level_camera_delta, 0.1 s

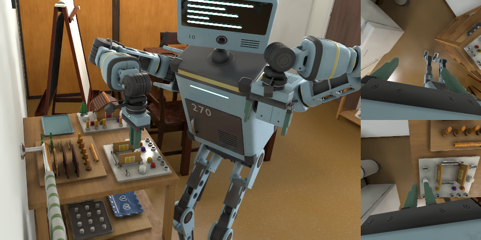R -102 592 1023, 0 100 1, -56 -1 83, 17. L 293 450 948, 0 100 0, -80 0 59, 110. Base. Camera 740, 4 43 90, 100 -8 0

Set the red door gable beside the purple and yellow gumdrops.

R498500500500499500500 L500500500 B500500500
